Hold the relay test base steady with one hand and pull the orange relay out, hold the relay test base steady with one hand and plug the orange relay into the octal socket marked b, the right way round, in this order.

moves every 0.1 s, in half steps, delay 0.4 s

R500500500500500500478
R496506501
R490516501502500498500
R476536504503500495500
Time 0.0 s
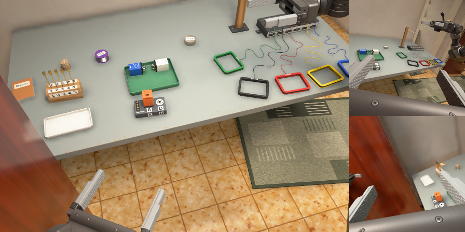C552 R548609417402507483484516597110e654652419 L478625310535507593593493465110e489652205

R462558506505500493500
R449580508507498491500
R439596509506498489500
R433604510508498487500
R431608510508500487500
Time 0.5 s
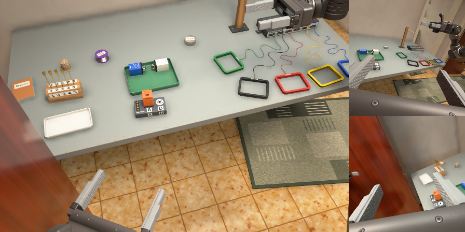C552 R544615417402510483485515598088e652654419 L479625310535507593594493465110e489652205

R431608510508500487500
R433608510508500487500
R433608510508500487500
R431610512510500486500
R431608512510498486500e438532489
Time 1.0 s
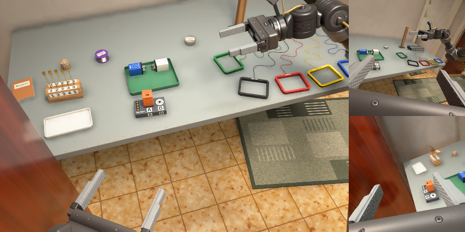C552 R530637419403519482484511598088e646658419 L478625311535507593594493465110e489652205

R431606512508498487500
R433606510508500487500
R435604512508500487500
R441594509508500489500
R449580510507500491500
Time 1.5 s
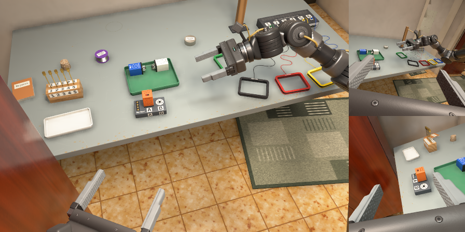C552 R513663422406531483484505599088e634665417 L478625311535507593594493465110e489652205

R463558508505500493500
R477538506503500493500
R488518504
R496508501
hold
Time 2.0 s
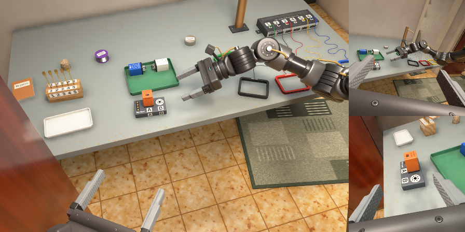C552 R499686424410540484483501599088e619670414 L478625311535507593594493465110e489652205

R500500500
hold
R498502500
R492510499
R481520497e480512485
R465540493
R450552489
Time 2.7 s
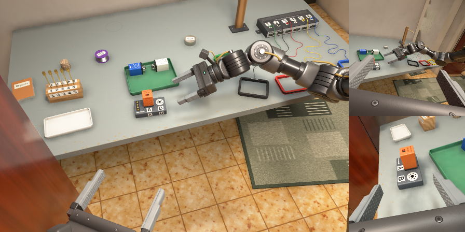C552 R497689424411542484483500599088e615670414 L478625310535507593593493465110e489652205

R442556491502502500500
R444548492
R452538493
R462526491
R475518494
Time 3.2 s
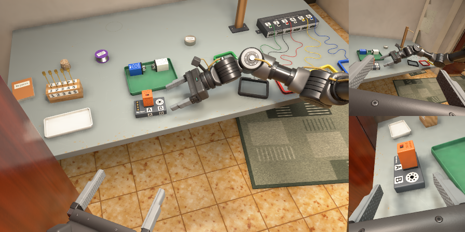C552 R489697423411542484483500598088e609673411 L478625310535507593594493465110e489652205

R483510496
hold
hold
hold
R500500500500500500460 L499504508498500502460
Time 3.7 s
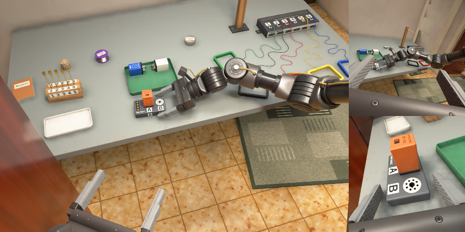C552 R479705421411542485483500599088e599674407 L478625310535507593593493465110e489652205

R500500500500500500460 L496508517497502505460
R500500500500500500460 L493514531495502509460
R500500502500500500460 L488520544494504511500
R500500502500500500460 L484524557492504515461
R500498500500500500490 L482530567491504518500
R500488500500500500490 L481536576489504522500
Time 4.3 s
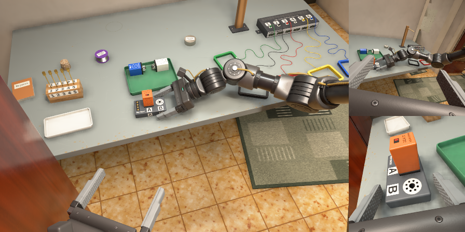C552 R479705421411543485484499599084e598674407 L478625312535508593593494465110e488651206

R500472498500498500490 L480538582487504524500
R499442490506492499500 L478538584487506524500
R497422478510484497500e488474526 L476538584487506524500
R494414460519472493500 L476538584487506524500
R490420449525464490500 L476538584485504524500
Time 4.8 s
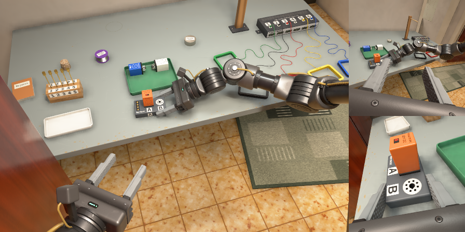C552 R479705421411543485484500599065e598674407 L475632326537519591592503462057e483645218

R489436443528458488500 L478538582487504522500
R491452441528456486500 L478540582487504522500
R493464440528456486500 L480540580489504522500
R491470441530456487500 L483538577489502522500
R491472443530456487500e436426520 L492540568492502515500
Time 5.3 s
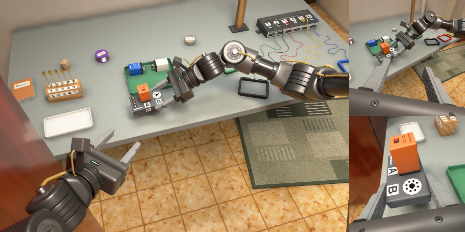C552 R478689415416549477468490594065e594666414 L469641346537535586588517455057e477633238

R494474446528458488500e440416521 L499540559494502511500
R495476456525464488500e448420518 L503538548497500507500
R496480462519470491500e455434509 L506532542e514490542
R498486474513480494500e468454505 L507528531498500502500e514492526
R499488482508488497500e480468503 L508522525
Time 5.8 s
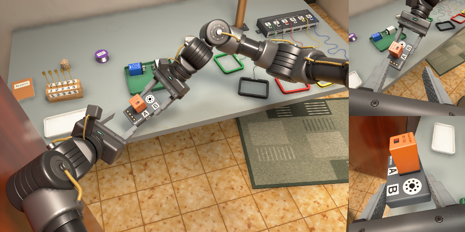C552 R475680401434566464435475572065e579651419 L465651365533548581582527450057e479621259

R501496492504494497500 L506516515
R500496498500498500500 L506510511
L503506506
hold
hold
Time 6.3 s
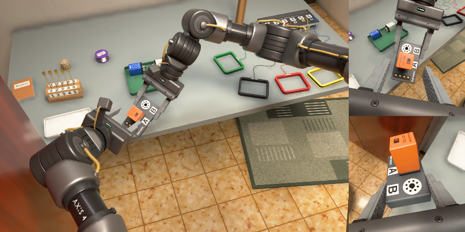C552 R474677393448576461419471551065e569637422 L466659374532551580581529449057e483618270

hold
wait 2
L501504504500500500492e499498494
L503508508
L506516515
L508522525
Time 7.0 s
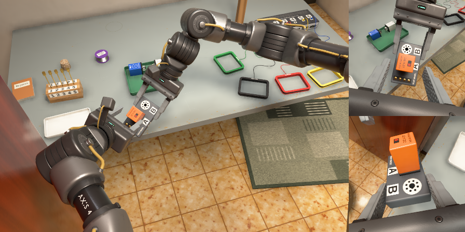C552 R474676393448576461419471551065e569636422 L467660376532551580581529449057e484618271

L509528531
L509528533500498502500e521502535
L509526531e520502527
L508524525e520504525
L505518518e517504522
